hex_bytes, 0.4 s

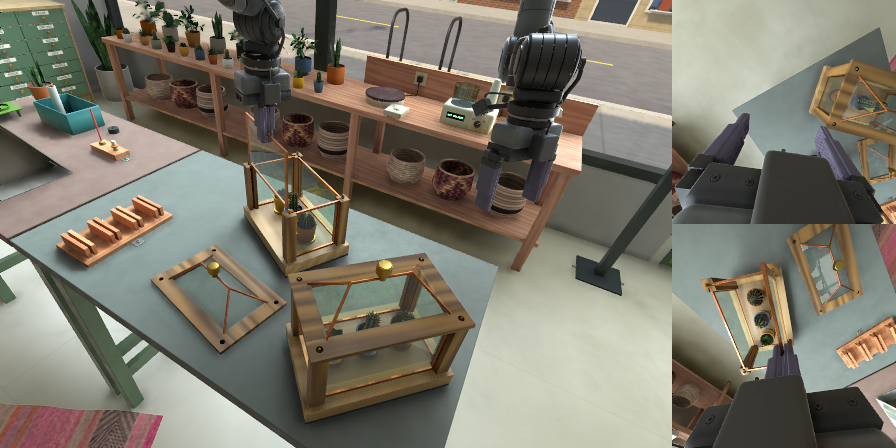R -121 316 688, 0 100 -1, -85 -1 -52, 3. L 315 310 502, 6 99 -15, -93 0 -36, 94. Base. Camera 607, 5 61 79, 100 -8 0

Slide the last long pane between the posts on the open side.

8007FC870800800800FFF800800800800800800000800800800
